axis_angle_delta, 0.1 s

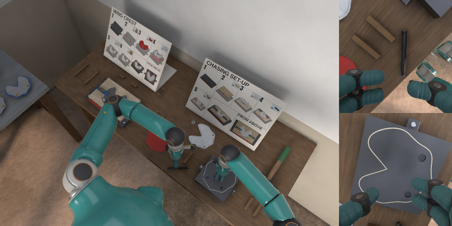R 436 -119 107, 0 1 -100, -94 -34 0, 40, tips 0 -29 146, 12 28 147, -12 28 147. L 363 72 117, 0 -1 -100, -78 -62 1, 24, tips 0 21 129, 12 -20 131, -12 -20 131. Base. Camera 61 -163 1266, 35 31 -88, 62 -78 -2

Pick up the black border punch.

right position: 2.8 -5.5 -0.1; rotation: -0.11 -0.02 -0.99 5.0; thumb: 0.0 0.0 0.0; index: 0.0 0.0 0.0; middle: 0.0 0.0 0.0
left position: 0.1 -3.2 -0.2; rotation: -0.11 -0.02 0.99 1.2; gripper: 2.5; thumb: 0.0 0.0 0.0; index: 0.0 0.0 0.0; middle: 0.0 0.0 0.0
base: 0.0 0.0 0.0
